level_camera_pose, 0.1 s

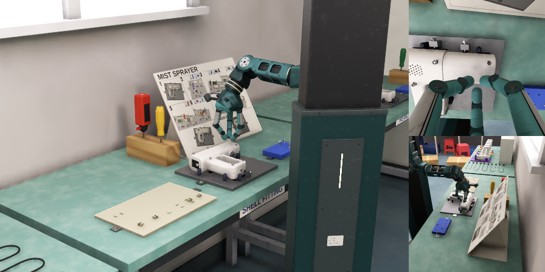R 84 576 1817, -1 100 0, 91 1 41, 12, tips 0 -14 152, 12 7 152, -13 7 153. Base. Camera 674, 0 30 95, 100 0 0
R521644704499600500591501541012t500500500i500500500m500500500 B500500500

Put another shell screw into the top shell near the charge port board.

R535646713500600500591500542012t500501500
